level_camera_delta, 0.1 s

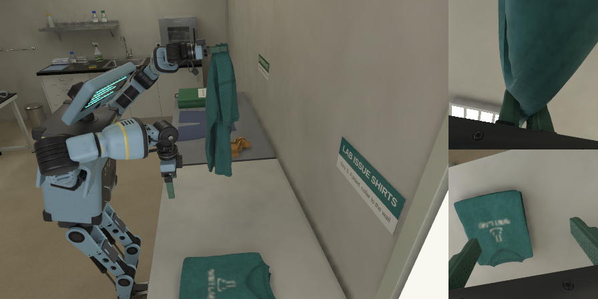R -205 616 825, 0 100 0, -9 0 100, 110. L -8 232 1253, 100 -4 9, -9 1 100, 9. Base. Camera 1042, -2 50 87, 100 3 0

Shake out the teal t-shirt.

R501500500 L528521507501500497495 B500500500
